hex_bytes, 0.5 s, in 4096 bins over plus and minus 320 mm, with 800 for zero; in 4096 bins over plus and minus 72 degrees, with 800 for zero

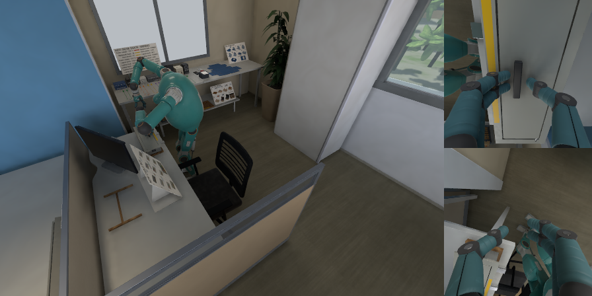R -844 925 1680, 0 100 1, 57 0 82, 31, tips 0 -25 145, 12 24 147, -12 23 147. L -685 979 1323, -2 100 -1, -84 -2 -53, 26, tips 0 22 145, 12 -20 146, -12 -20 146. Base. Camera 1815, -2 66 75, 100 3 0

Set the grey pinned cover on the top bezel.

800800800800800800C0A8008008008008008008008008007FF801770800800800CAA8007FF7FA80080A80080080A800800800800
